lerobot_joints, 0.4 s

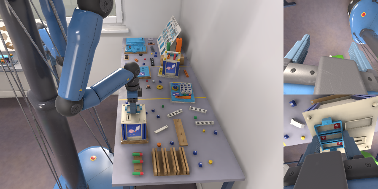R joints -6 -34 132 0 -98 44, 229 -199 154, 0 0 -100, -62 -79 0, 55. L joints 90 -8 121 0 -113 -90, 80 509 193, 0 0 -100, 0 -100 0, 94. Torso joints 815. Base. Camera -264 -845 846, 52 61 -60, 76 -65 0
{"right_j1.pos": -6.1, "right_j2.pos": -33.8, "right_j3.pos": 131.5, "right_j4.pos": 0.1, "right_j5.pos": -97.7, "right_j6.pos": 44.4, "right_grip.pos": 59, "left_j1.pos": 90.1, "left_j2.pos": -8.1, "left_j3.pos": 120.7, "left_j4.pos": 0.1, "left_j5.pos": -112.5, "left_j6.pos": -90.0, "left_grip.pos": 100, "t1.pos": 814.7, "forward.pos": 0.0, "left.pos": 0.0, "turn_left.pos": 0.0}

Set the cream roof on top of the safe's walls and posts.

{"right_j1.pos": -6.2, "right_j2.pos": -33.8, "right_j3.pos": 131.7, "right_j4.pos": 0.1, "right_j5.pos": -97.9, "right_j6.pos": 44.4, "right_grip.pos": 72, "left_j1.pos": 90.1, "left_j2.pos": -8.0, "left_j3.pos": 120.7, "left_j4.pos": 0.1, "left_j5.pos": -112.6, "left_j6.pos": -90.1, "left_grip.pos": 100, "t1.pos": 814.6, "forward.pos": 0.1, "left.pos": -0.1, "turn_left.pos": 0.0}
